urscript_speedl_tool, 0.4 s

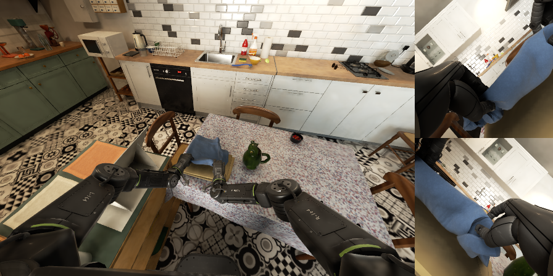R 52 691 445, 7 72 69, -4 -69 73, 0, tips 22 47 99, 17 62 105, 2 43 108, -11 44 102, -23 45 92. L -91 685 485, 30 72 62, -32 69 -65, 3, tips 13 -24 103, 18 -40 105, 3 -40 107, -11 -40 103, -23 -40 92. Base. Head 3 46. Camera 728, 0 72 69, 100 0 0

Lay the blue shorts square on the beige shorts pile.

speedl(in_tool([0.014, -0.057, -0.009, -0.02, -0.01, 0.00]), a=5) # right
rq_move(255) # right
set_thumb([0.000, 0.000, 0.000]) # right
set_index([0.000, 0.000, 0.000]) # right
set_middle([0.000, 0.000, 0.000]) # right
set_ring([0.000, 0.000, 0.000]) # right
set_little([0.000, 0.000, 0.000]) # right
speedl(in_tool([0.011, 0.062, -0.010, 0.03, 0.01, -0.01]), a=5) # left
rq_move(254) # left
set_thumb([0.000, 0.000, 0.000]) # left
set_index([0.000, 0.000, 0.000]) # left
set_middle([0.000, 0.000, 0.000]) # left
set_ring([0.000, 0.000, 0.000]) # left
set_little([0.000, 0.000, 0.000]) # left
set_base([0.000, 0.000, 0.000])
set_head([0.00, 0.00])
